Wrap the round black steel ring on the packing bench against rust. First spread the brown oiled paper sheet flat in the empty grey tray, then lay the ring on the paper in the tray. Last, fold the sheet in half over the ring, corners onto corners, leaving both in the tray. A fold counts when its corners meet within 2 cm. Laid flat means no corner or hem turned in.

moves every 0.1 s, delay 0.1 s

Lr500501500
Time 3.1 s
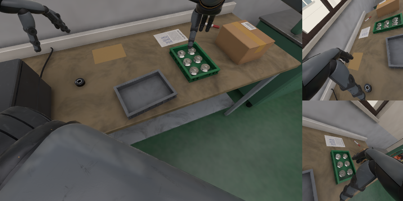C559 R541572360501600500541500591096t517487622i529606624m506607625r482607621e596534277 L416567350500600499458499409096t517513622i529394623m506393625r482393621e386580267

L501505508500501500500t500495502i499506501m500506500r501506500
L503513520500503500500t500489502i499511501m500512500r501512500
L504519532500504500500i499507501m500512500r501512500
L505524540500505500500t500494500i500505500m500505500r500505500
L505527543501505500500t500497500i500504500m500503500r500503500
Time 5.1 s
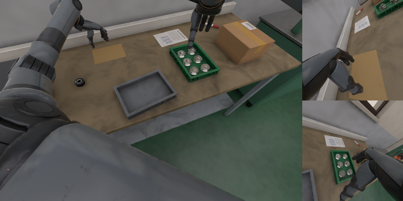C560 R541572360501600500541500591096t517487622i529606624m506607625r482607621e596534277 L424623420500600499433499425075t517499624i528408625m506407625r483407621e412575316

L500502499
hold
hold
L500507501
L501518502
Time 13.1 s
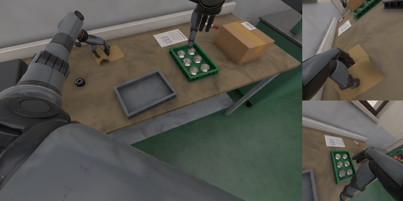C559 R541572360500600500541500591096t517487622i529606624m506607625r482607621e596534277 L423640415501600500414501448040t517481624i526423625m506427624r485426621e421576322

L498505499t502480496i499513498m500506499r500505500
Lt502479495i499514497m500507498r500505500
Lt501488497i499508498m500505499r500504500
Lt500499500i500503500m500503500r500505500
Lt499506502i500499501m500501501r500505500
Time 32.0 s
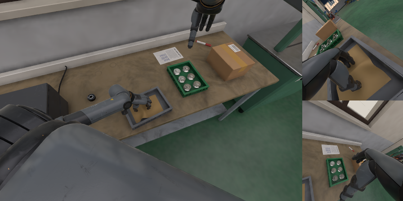C559 R541571360501600500541500591096t517487622i529606623m506607625r482607621e596534277 L486678339499600499406499466054t517489624i527418625m506418624r484417621e404604272

Lm500499501
Li500499500
Li500498500
Lt500502500i500497500m500499500r500498500
L499502499t500507500i501493500m500492500r499493500
L498502499500499501500t500511500i501487500m500486500r499489500
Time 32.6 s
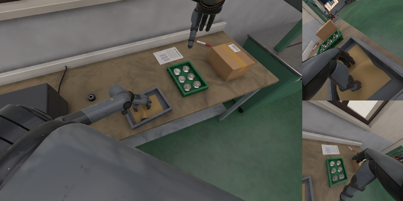C559 R541571360501600500541500591096t517487622i529606623m506607625r482607621e596534277 L486678339499600500406499466055t517489624i527417625m506417625r484417621e404604272

L497503499500498501500i501486499m500486499
L497502499500497500500m500489499
L497502499i500500499
L497502499499498501500t500501500i500503500m500497500
L497502499499498501500t500498500m500501501r500503500
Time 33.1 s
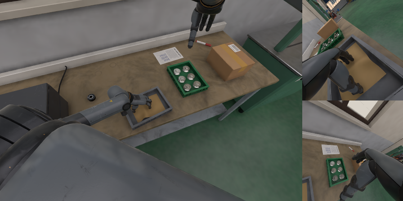C559 R541571360501600500541500591096t517487622i529606623m506607625r482607621e596534277 L484678339500600500407500463081t517500624i528403624m506401624r483406621e404604270

L497502499500498501500t500493500i500503501m500505501
L497502499t500492500i500503501m500506501r500503500
Li500503501m500506501r500502500
L499503499t500498500m500505500r500503500
Li500502500m500505500r500503500
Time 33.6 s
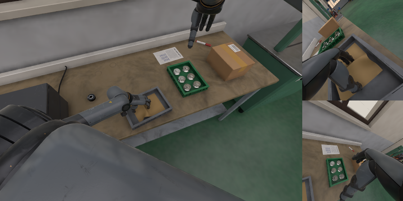C559 R541571360500600500541500591096t517487622i529606623m506607625r482607621e596534277 L483678338499600500408499460071t517493624i528407625m506403624r484410621e404604269

Lt500501500
Lr500502500
hold
L500501500497500505500t500501500
L500499500495500509500
L499501499496500508500t500507500i500498500m500499501r499493500
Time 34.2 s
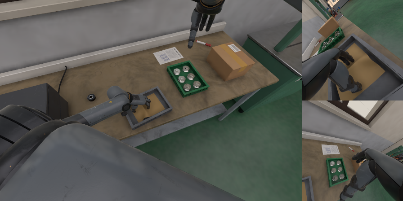C559 R541571360501600500541500591096t517487622i529606623m506607625r482607621e596534277 L483678339497600499408497460070t517494624i528408625m506407624r484413621e404604270

L496503497
L494503496
L493503495r500498500
L493503495
L494503495
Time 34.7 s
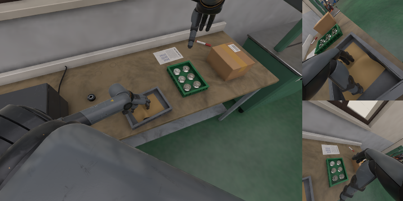C559 R541571360500600500541500591096t517487622i529606623m506607625r482607621e596534277 L482677337491600496409490461078t517500624i528406625m506404624r483407621e404604271

L494502496m500502501
L494502496m500503501
L496503496
hold
Lm500503500
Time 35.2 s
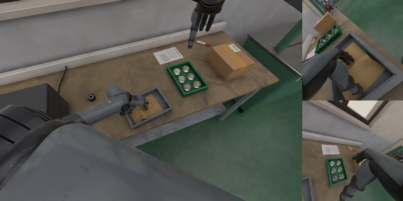C559 R541571360500600500541500591096t517487622i529606623m506607625r482607621e596534277 L480677336491600496409490461078t517500624i528406625m506405625r483406621e402603269

hold
hold
L500491500500499501500
L500482500500497500500
L500475501500495499500m500499500
L498472501500495499500
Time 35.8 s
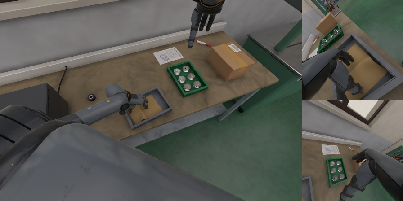C559 R541571360501600500541500591096t517487622i529606623m506607625r482607621e596534277 L480672336491600496410490458077t517500624i528406625m506408625r483406621e401602268

L497469502501495498500m500498500
L497470502501495498500
L498481501500496499500
hold
hold
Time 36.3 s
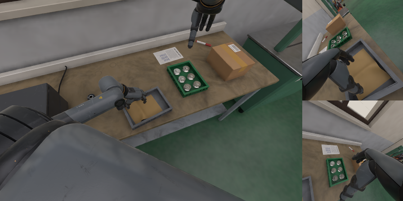C559 R541571360500600500541500591096t517487622i529606623m506607625r482607621e596534277 L478658337494600496414493450078t517500624i528406625m506406625r483406621e398599266

L501500501
L501500499500501501500
L500503491497503507500
L499505482494505513500
L500506478493506516500
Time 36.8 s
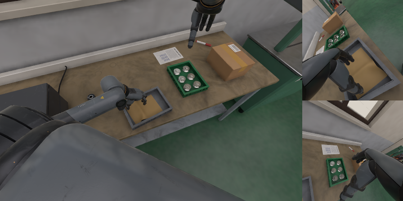C559 R541571360501600500541500591096t517487622i529606623m506607625r482607621e596534277 L478659334487599493413485453078t517500624i528406625m506406625r483406621e398599267

L500507478492506516500
L500510482493506515500
L500513485494505513500
L500517490496503508500
L500519495
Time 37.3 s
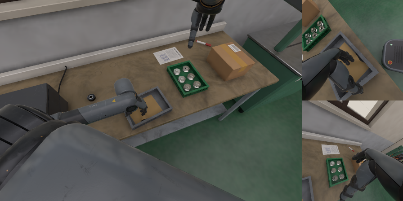C559 R541571360501600500541500591096t517487622i529606623m506607625r482607621e596534277 L477664323460590484416457466078t517500624i528406625m506406625r483406621e402600276

L500518498
L500516499
L500509500
hold
hold
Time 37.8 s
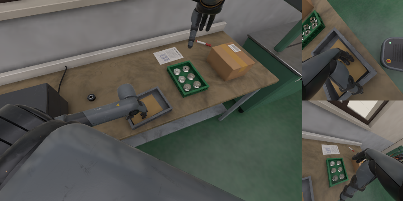C559 R541571360501600500541500591096t517487622i529606623m506607625r482607621e596534277 L477672323459590484417456467078t517500624i528406625m506406625r483406621e404602276

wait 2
L500501500
L500502500
hold
L500501500
L500501500
L500502500
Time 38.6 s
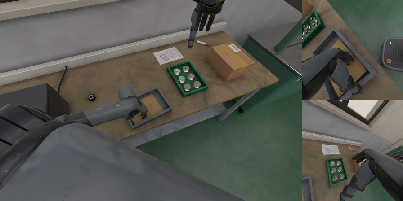C559 R541571360501600500541500591096t517487622i529606623m506607625r482607621e596534277 L477673323459590484416456467078t517500624i528406625m506406625r483406621e404603276

hold
hold
hold
L499488500501496499500i500499499
L498474499503492498500
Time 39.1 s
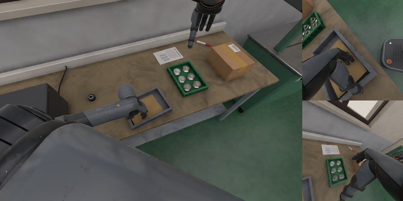C559 R541571360500600500541500591096t517487622i529606623m506607625r482607621e596534277 L477672323460590484416457466078t517500624i528407625m506406625r483406621e404603276

L496464500504489497500
L491462503504487497500
L479470510505486496500i500500501
L467482516505485496500
L458493521505485496500
